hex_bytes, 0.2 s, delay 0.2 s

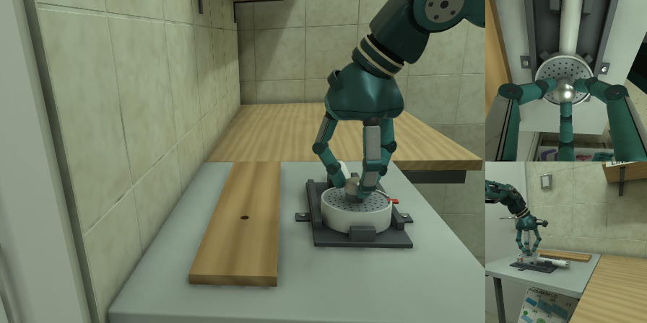R 153 196 483, 0 100 0, 85 0 -52, 29, tips 0 -25 152, 18 11 152, -20 11 152. Base. Camera 1064, -1 31 95, 100 4 0

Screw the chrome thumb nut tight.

7FD8028057FA7F6DB5EC280080F7F77F37FC7F48127F77F5800800800
